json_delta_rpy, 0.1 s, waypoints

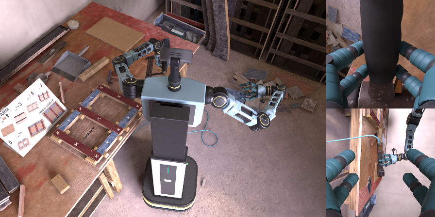R 302 -410 1052, 0 98 -19, 0 19 98, 64, tips 18 -40 131, 19 40 131, -19 40 131, -19 -40 131. L 588 126 941, 13 -29 -95, -8 95 -31, 32, tips 19 25 130, 19 -23 130, -19 -21 130, -19 25 130. Base. Camera -850 -86 2382, 58 9 -81, 14 -99 -1

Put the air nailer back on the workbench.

{"right": {"position": {"x": -0.9, "y": -0.6, "z": 0.6}, "rotation": {"roll": -0.1, "pitch": 0.4, "yaw": -0.4}, "grip": 0.58, "thumb": {"thumb_x": 0.1, "thumb_y": 0.5, "thumb_z": 0.0}, "index": {"index_x": 0.0, "index_y": 0.3, "index_z": 0.0}, "middle": {"middle_x": 0.0, "middle_y": 0.1, "middle_z": 0.0}, "ring": {"ring_x": 0.0, "ring_y": -0.2, "ring_z": 0.0}}, "left": {"position": {"x": -15.7, "y": 6.7, "z": -23.9}, "rotation": {"roll": 7.7, "pitch": 1.2, "yaw": -9.2}, "grip": 0.16, "thumb": {"thumb_x": -0.3, "thumb_y": -33.9, "thumb_z": -16.1}, "index": {"index_x": 0.0, "index_y": 45.1, "index_z": -27.0}, "middle": {"middle_x": 0.0, "middle_y": 46.1, "middle_z": -35.0}, "ring": {"ring_x": 0.0, "ring_y": -49.1, "ring_z": -34.0}}, "base": {"forward": 0.0, "left": -0.2, "turn_left": -0.1}}
